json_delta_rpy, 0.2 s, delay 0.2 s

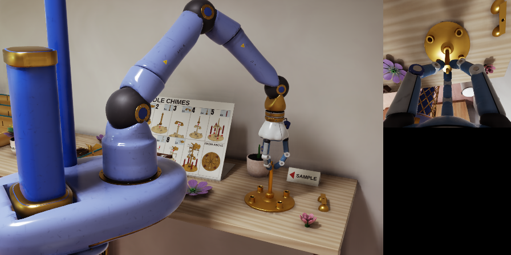R 544 -12 129, -1 0 -100, -19 -98 0, 13, tips 0 -14 146, 13 6 146, -12 8 146. Base. Camera -344 -932 598, 52 81 -27, 85 -53 1

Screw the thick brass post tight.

{"arm": {"position": {"x": 0.5, "y": -0.4, "z": -0.1}, "rotation": {"roll": 0.0, "pitch": 0.0, "yaw": -5.9}, "grip": 0.00, "thumb": {"thumb_x": 0.0, "thumb_y": -2.0, "thumb_z": 1.6}, "index": {"index_x": 1.3, "index_y": 1.6, "index_z": 1.4}, "middle": {"middle_x": -2.5, "middle_y": -0.9, "middle_z": 1.0}}}
